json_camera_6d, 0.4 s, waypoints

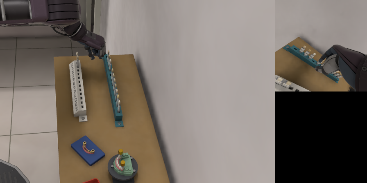R -142 -122 1239, -1 70 71, 99 -7 8, 6, tips 12 26 105, 13 53 105, 6 36 61, -8 34 55, -18 32 50. Base. Camera 908, 12 -70 -70
{"arm": {"position": [-0.142, -0.122, 1.239], "rotation": [-0.105, -0.707, 0.700, 0.994, -0.069, 0.080], "gripper": 0.006, "thumb": [0.012, 0.026, 0.105], "index": [0.013, 0.053, 0.105], "middle": [0.006, 0.036, 0.061], "ring": [-0.008, 0.034, 0.055], "little": [-0.018, 0.032, 0.050]}, "base": [0.000, 0.000, 0.000]}

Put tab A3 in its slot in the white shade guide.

{"arm": {"position": [-0.087, -0.079, 1.246], "rotation": [-0.138, -0.707, 0.693, 0.990, -0.090, 0.106], "gripper": 0.006, "thumb": [0.012, 0.026, 0.105], "index": [0.013, 0.054, 0.105], "middle": [0.006, 0.037, 0.062], "ring": [-0.008, 0.034, 0.055], "little": [-0.018, 0.032, 0.049]}, "base": [0.000, 0.000, 0.000]}
